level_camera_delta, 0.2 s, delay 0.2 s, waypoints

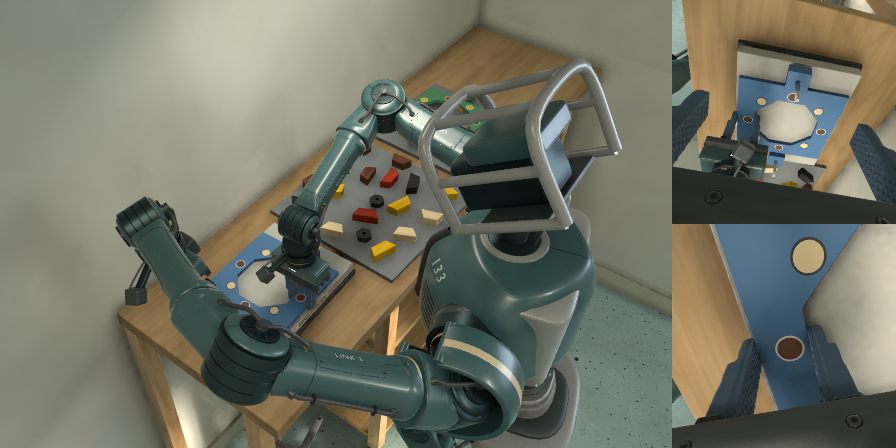R -66 1085 893, 0 100 -1, -82 1 58, 37. L -238 883 747, 17 96 23, -80 0 60, 110. Base. Camera 1139, 0 70 71, 100 0 0

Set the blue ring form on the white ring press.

R500499500500498500518 L501500500 B500500500
